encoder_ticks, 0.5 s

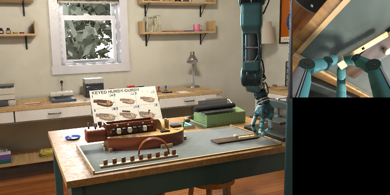R joints 88 1 83 -25 -96 -60, 68 -321 59, 17 -11 -98, 87 -45 21, 16, tips 0 -17 152, 13 8 151, -14 8 151. Torso joints 833. Base. Camera -111 1447 503, 41 -90 -14, -91 -41 -3
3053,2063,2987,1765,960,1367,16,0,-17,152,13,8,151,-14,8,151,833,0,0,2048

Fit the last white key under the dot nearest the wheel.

2850,1872,3244,1986,861,1769,1,0,-5,146,-1,0,143,0,-1,143,833,0,0,2048
